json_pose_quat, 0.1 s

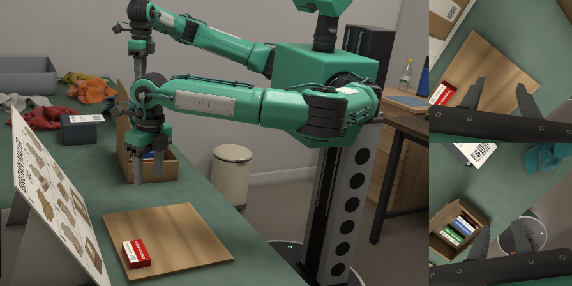R 618 -200 1061, -2 0 -100, -52 -86 1, 36. L 693 321 938, -1 -1 -100, -82 -57 2, 55. Base. Camera 899 1267 1395, -34 -87 -35, -94 33 8
{"right": {"position": [0.618, -0.200, 1.061], "rotation": [0.002, 0.963, -0.268, -0.008], "gripper": 0.036}, "left": {"position": [0.693, 0.321, 0.938], "rotation": [0.009, 0.885, -0.465, -0.002], "gripper": 0.055}, "base": [0.000, 0.000, 0.000]}

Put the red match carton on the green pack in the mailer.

{"right": {"rotation": [0.001, 0.963, -0.268, -0.008]}, "left": {"position": [0.714, 0.384, 0.937], "rotation": [0.005, 0.833, -0.554, 0.002], "gripper": 0.057}}
